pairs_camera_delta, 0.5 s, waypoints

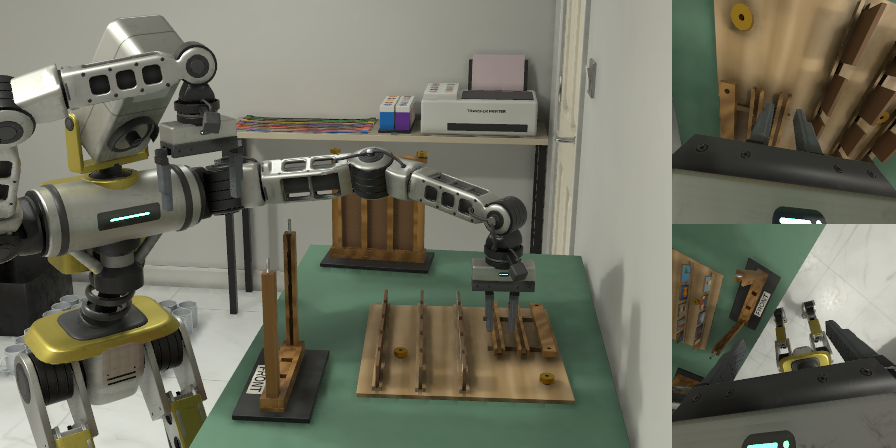R -211 -44 1453, 1 95 30, -81 19 -55, 110. L 302 184 1687, 2 95 30, -100 -1 10, 29. Base. Camera 762, -1 -95 -30

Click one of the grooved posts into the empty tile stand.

L: position x=+1 y=+47 z=+13 rotation rx=+0.0 ry=+0.1 rz=+0.0 | base forward=+0 left=+0 turn_left=+0.0
